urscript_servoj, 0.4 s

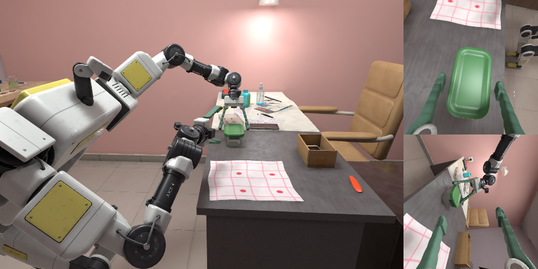R joints 94 2 -46 107 -38 -32 151, 629 225 169, 37 92 -9, 4 9 100, 124. L joints -5 145 -10 65 37 71 -88, 700 494 67, 0 -50 -86, -100 0 0, 124. Torso joints 148. Camera 675 -839 517, -10 93 -34, 100 10 -2
servoj([1.6459, 0.0391, -0.8105, 1.8676, -0.6679, -0.5588, 2.6437]) # right
rq_move(0) # right
servoj([-0.0858, 2.5247, -0.1754, 1.1425, 0.6503, 1.2453, -1.5301]) # left
rq_move(0) # left
set_torso([0.148])

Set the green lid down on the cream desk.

servoj([1.6473, 0.0365, -0.8111, 1.8679, -0.6684, -0.5616, 2.6451]) # right
servoj([-0.0907, 2.5247, -0.1683, 1.1356, 0.6466, 1.2560, -1.5249]) # left
rq_move(82) # left
